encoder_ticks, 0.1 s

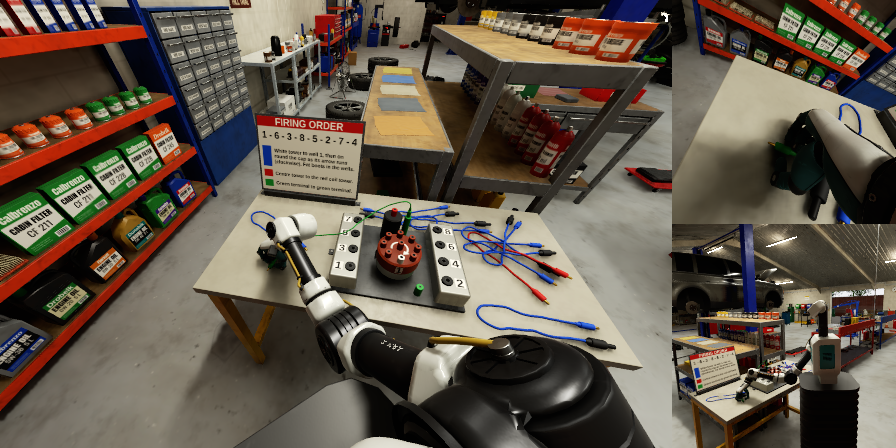R joints 34 -5 72 21 -76 -26, 592 -103 3, -10 15 -98, 85 52 -1, 16, tips 17 26 106, 17 69 108, 6 44 74, -10 40 66, -22 39 60. Torso joints 365. Base. Head -30 42. Camera 77 -44 651, 62 -37 -69, -50 -87 1
2434,1992,2866,2291,1181,1749,16,17,26,106,17,69,108,6,44,74,-10,40,66,-22,39,60,365,0,0,2048,1707,2527

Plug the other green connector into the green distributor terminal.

2435,1992,2865,2291,1181,1749,9,18,31,106,18,64,108,6,44,74,-10,40,66,-21,39,60,365,0,0,2048,1707,2527
